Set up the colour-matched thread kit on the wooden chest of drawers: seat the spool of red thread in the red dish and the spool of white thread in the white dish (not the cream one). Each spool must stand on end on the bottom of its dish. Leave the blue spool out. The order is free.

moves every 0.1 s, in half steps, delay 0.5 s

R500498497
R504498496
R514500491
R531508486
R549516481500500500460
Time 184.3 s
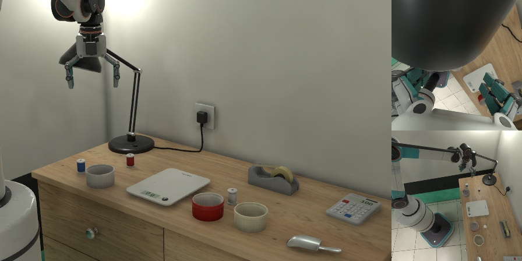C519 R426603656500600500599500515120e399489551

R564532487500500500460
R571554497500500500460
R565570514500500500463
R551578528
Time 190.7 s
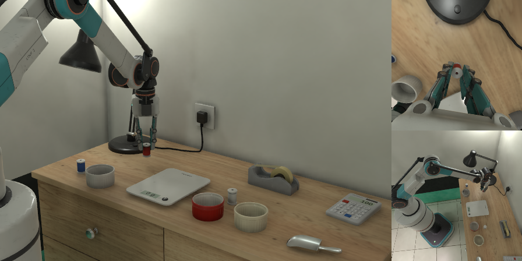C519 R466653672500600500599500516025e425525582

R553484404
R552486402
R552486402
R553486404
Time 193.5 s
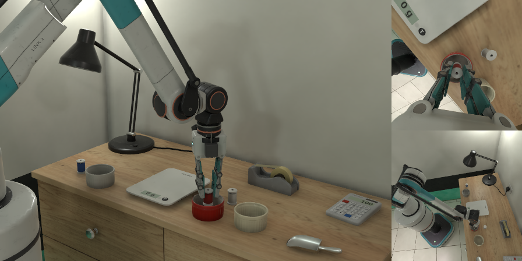C519 R513658590500600500599500516025e451512547

R499498499500500500510
R499498499500500500506
hold
hold
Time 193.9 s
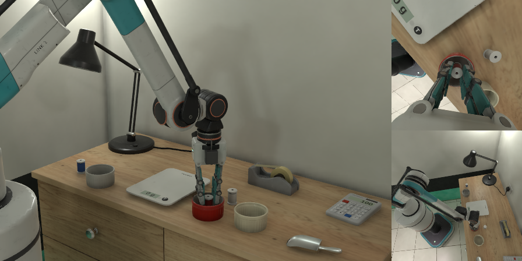C519 R513661589500600500599500516025e452514548

hold
hold
hold
hold
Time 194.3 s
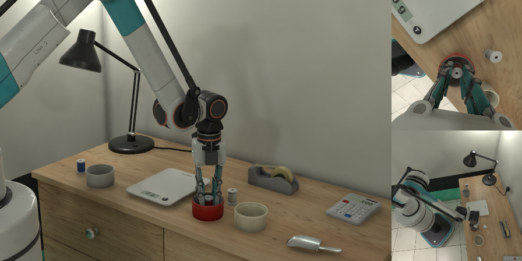C519 R513661590500600500599500516034e452514548

R497488497
R499478499
R500464500500502500500
R506456506500504500500
R523456523500508500500
R543462539500512500523
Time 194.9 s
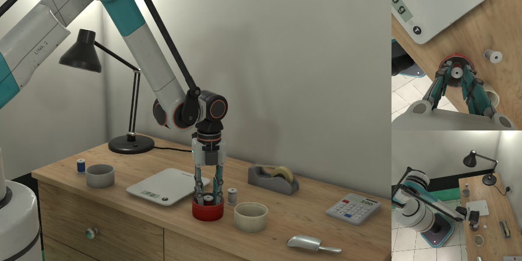C519 R513661590500600500599500516031e452514548

R555476552500514500500
R560490556501514499500
R550504549501514499500
R537512537501510499500
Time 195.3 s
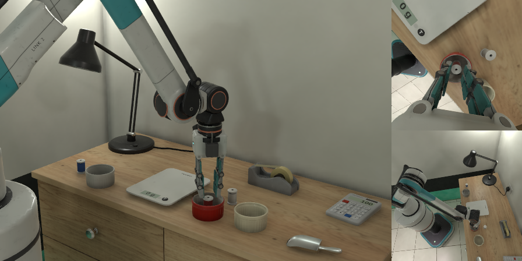C519 R514653591500600500599500513031e449510547

R521516521501506499500
R509514508501504499500
R500506500
hold
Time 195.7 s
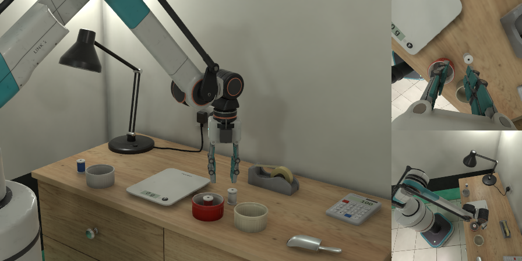C519 R526649603500600499600500503054e453517551

hold
hold
R500508497
R500518497
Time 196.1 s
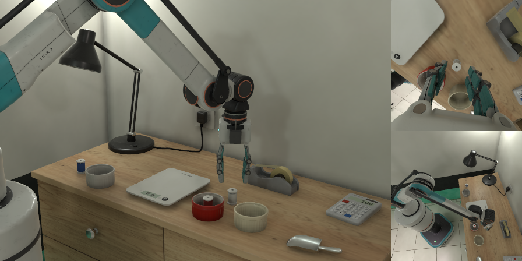C519 R531653607500600499600500498054e455521553

R497524497
R497528497
R497528497
R500522497
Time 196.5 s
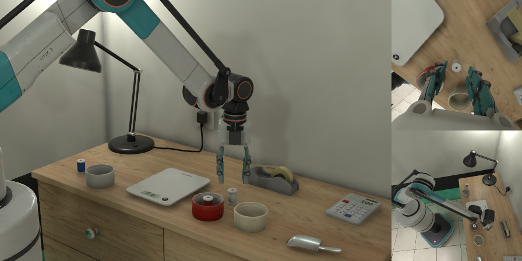C519 R531654607500600500600500498054e455521553

R500512497
R499506499
hold
hold
